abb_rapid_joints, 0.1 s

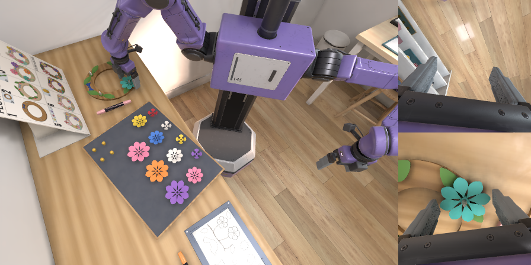R joints 154 11 -80 134 51 -44 -75, 126 -544 31, 0 0 -100, 44 90 0, 94. L joints 140 79 48 124 64 112 -169, 402 328 89, 0 1 -100, -11 99 1, 94. Torso joints 624. Base. Camera 721 -151 739, -48 -3 -88, -17 98 6
T_ROB_R: MoveAbsJ [154.4,10.8,-80.1,133.7,51.4,-44.3,-75.3], vmax, fine, tool0;
T_ROB_R: g_MoveTo 94.0;
T_ROB_L: MoveAbsJ [139.9,79.3,47.9,124.0,64.2,112.1,-168.9], vmax, fine, tool0;
T_ROB_L: g_MoveTo 94.0;
Set_torso [623.7];
Set_base [0.0,0.0,0.0];

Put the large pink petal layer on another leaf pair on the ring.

T_ROB_R: MoveAbsJ [153.7,4.4,-79.8,134.4,51.4,-50.2,-68.3], vmax, fine, tool0;
T_ROB_L: MoveAbsJ [139.9,79.4,47.8,123.9,64.2,112.1,-169.0], vmax, fine, tool0;
Set_base [-0.1,0.0,0.0];
